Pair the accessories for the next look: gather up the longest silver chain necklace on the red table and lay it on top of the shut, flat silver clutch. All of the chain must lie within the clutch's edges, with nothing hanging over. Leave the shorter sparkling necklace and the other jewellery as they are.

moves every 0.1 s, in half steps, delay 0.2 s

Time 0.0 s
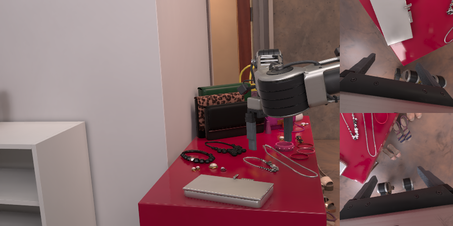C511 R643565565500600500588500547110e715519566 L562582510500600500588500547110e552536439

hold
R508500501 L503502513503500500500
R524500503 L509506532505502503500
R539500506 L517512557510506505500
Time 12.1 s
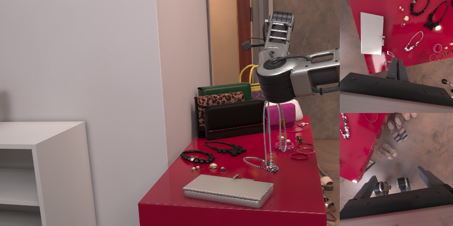C511 R656565567500600500588500547110e727520566 L568557544487596523559489580005e557532468

L467506434486492499500e486480449
L475504445489494499500e491488458
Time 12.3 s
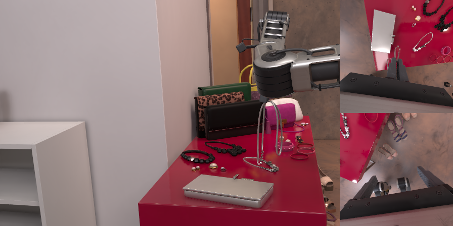C511 R656565567500600500588500547110e727520566 L564557534488598516554493584005e554529460

L483502462e494494468
L489502475494498500500
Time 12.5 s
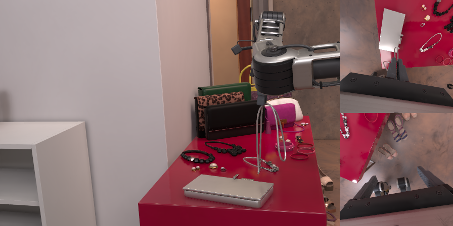C511 R656565567500600500588500547110e727520566 L560558525488599510551498586005e552526452

L495502488
hold
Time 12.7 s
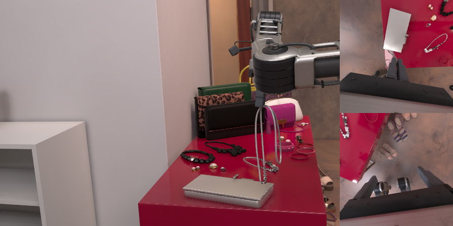C511 R656565567500600500588500547110e727520566 L558558521488599508550499586005e552526450

hold
hold
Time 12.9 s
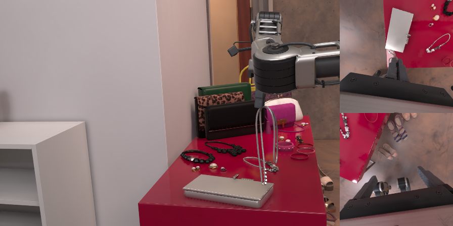C511 R656565567500600500588500547110e727520566 L558558521488599507550500587005e552526449

hold
hold
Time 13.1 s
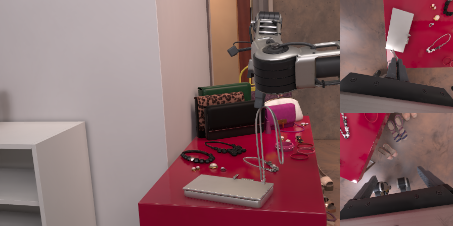C511 R656565567500600500588500547110e727520566 L558558520488599507550500587005e552526449

hold
hold
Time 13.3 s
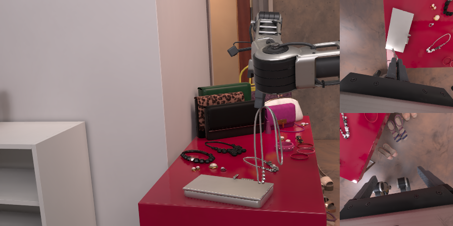C511 R656565567500600500588500547110e727520566 L558558520488599507550500587005e552526449

hold
hold
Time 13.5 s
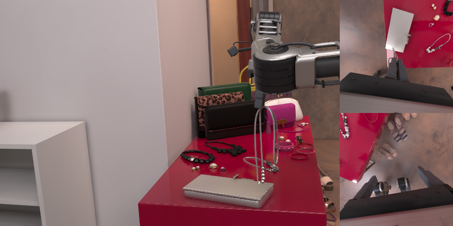C511 R656565567500600500588500547110e727520566 L558558521488599507550500587005e552526449

hold
hold
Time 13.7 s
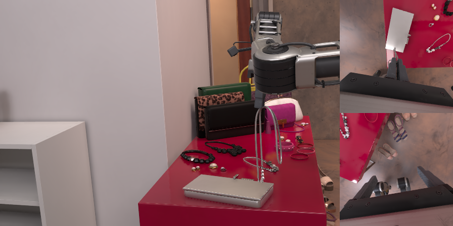C511 R656565567500600500588500547110e727520566 L558558521488599507550500587005e552526449

hold
hold
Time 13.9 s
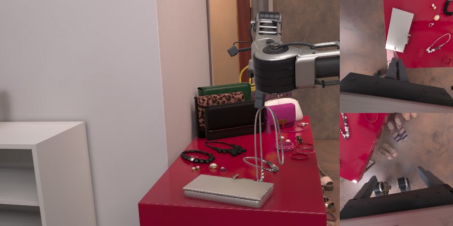C511 R656565567500600500588500547110e727520566 L558558521488599507550500587005e552526449

hold
hold
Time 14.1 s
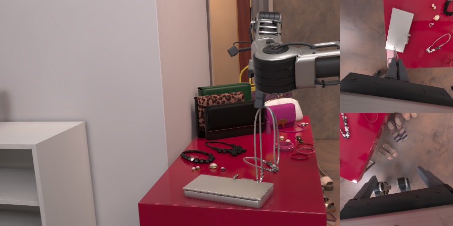C511 R656565567500600500588500547110e727520566 L558558521488599507550500587005e552526449

hold
hold
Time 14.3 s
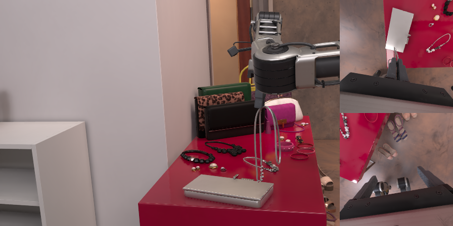C511 R656565567500600500588500547110e727520566 L558558521488599507550500587005e552526449

hold
hold
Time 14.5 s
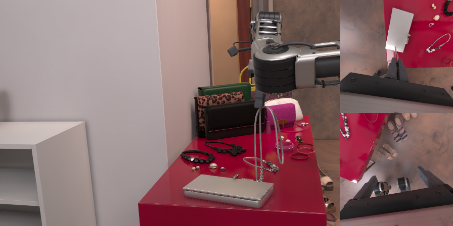C511 R656565567500600500588500547110e727520566 L558558521488599507550500587005e552526449

hold
hold
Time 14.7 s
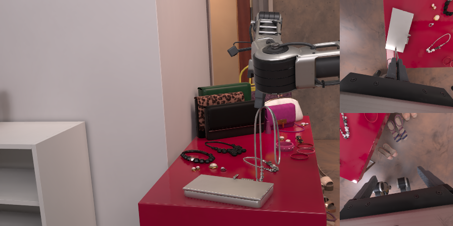C511 R656565567500600500588500547110e727520566 L558558521488599507550500587005e552526449

hold
hold
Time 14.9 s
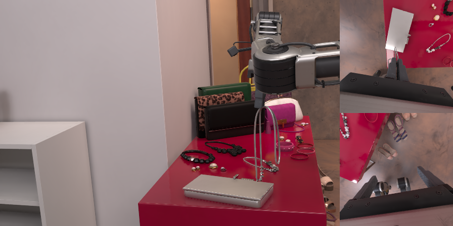C511 R656565567500600500588500547110e727520566 L558558521488599507550500587005e552526449

hold
hold
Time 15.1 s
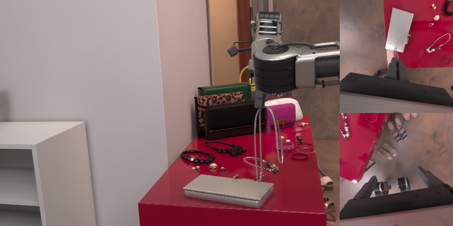C511 R656565567500600500588500547110e727520566 L558558521488599507550500587005e552526449

hold
hold
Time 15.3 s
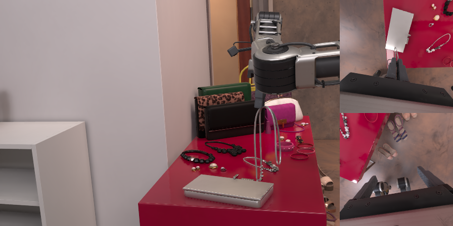C511 R656565567500600500588500547110e727520566 L558558521488599507550500587005e552526449

hold
hold
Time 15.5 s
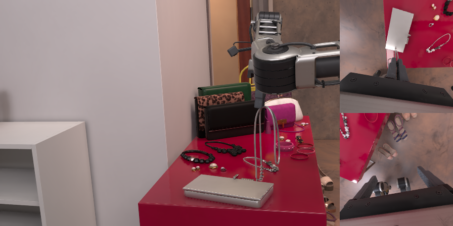C511 R656565567500600500588500547110e727520566 L558558521488599507550500587005e552526449

hold
hold
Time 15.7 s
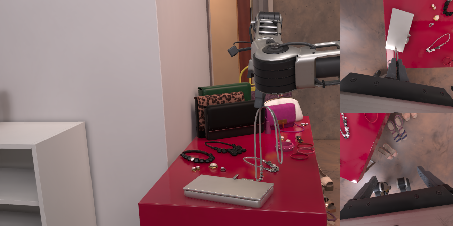C511 R656565567500600500588500547110e727520566 L558558521488599507550500587005e552526449

hold
hold
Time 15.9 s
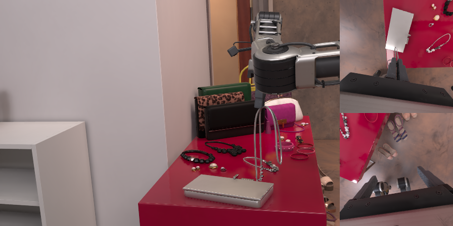C511 R656565567500600500588500547110e727520566 L558558521488599507550500587005e552526449

hold
hold
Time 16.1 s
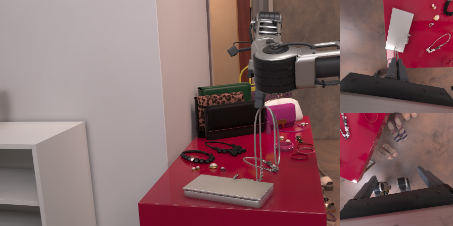C511 R656565567500600500588500547110e727520566 L558558521488599507550500587005e552526449

hold
hold
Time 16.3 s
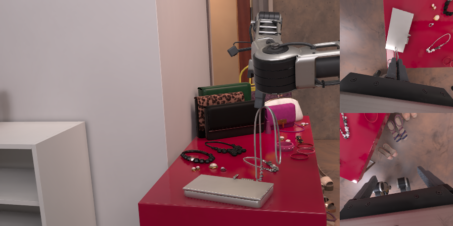C511 R656565567500600500588500547110e727520566 L558558521488599507550500587005e552526449

hold
hold
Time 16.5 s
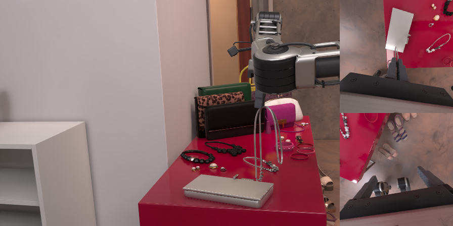C511 R656565567500600500588500547110e727520566 L558558521488599507550500587005e552526449

hold
hold
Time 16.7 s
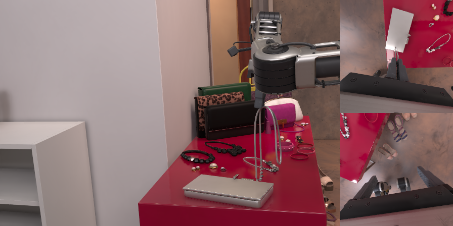C511 R656565567500600500588500547110e727520566 L558558521488599507550500587005e552526449

L496514501
L493532504
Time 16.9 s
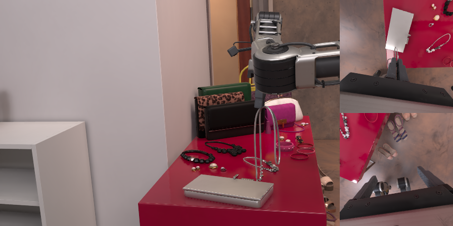C511 R656565567500600500588500547110e727520566 L558558521488599507550500587005e552526449

L487548509500500500500
L480556514501502502500
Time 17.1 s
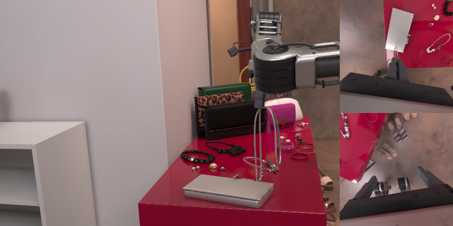C511 R656565567500600500588500547110e727520566 L558559521488599507550500587005e552526449

L472558519501506502500
L463558524500510500500
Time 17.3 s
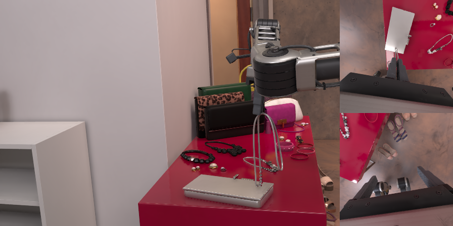C511 R656565567500600500588500547110e727520566 L556565522488599507550500586005e552529449

L457554526500514500500
L455550528501516502500
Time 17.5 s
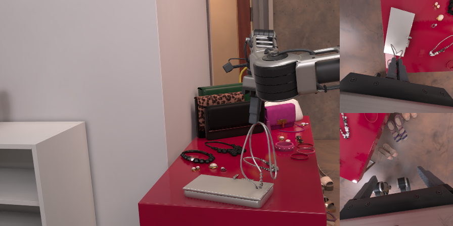C511 R656565567500600500588500547110e727520566 L552572524488599507553500585005e552531450

L454548529501516502500
L454550529500518500500
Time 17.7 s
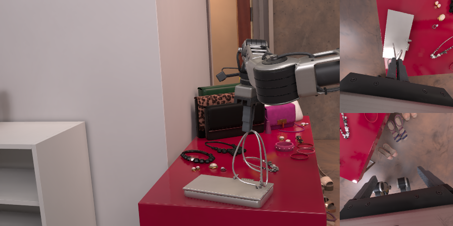C511 R656565567500600500588500547110e727520566 L548577527489599508557500582005e553533452

L454548529500520500500
L452546527501520502500
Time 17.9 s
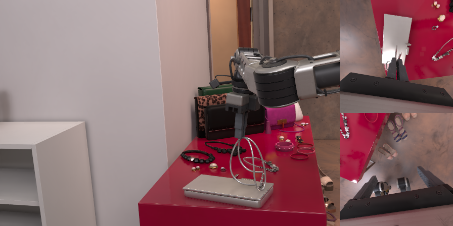C511 R656565567500600500588500547110e727520566 L543583530489599509562500578005e553535454

L450544527501520502500
L448544526501522502500
